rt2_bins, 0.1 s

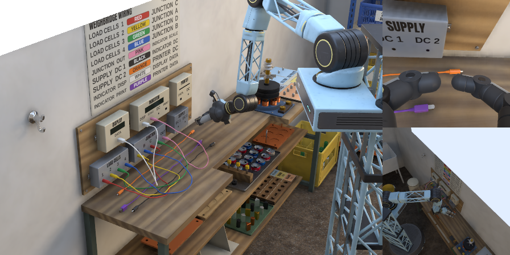R 511 -554 918, 67 -53 -52, -58 -81 8, 13, tips 0 -19 158, 30 124 157, 0 17 160, -30 124 157. Base. Camera 536 1766 2041, 1 -89 -45, -100 -1 1

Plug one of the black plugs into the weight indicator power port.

0 123 116 117 127 132 129 235 128 128 128 128 128 128 128 128 128 128 128 128 128 128 128
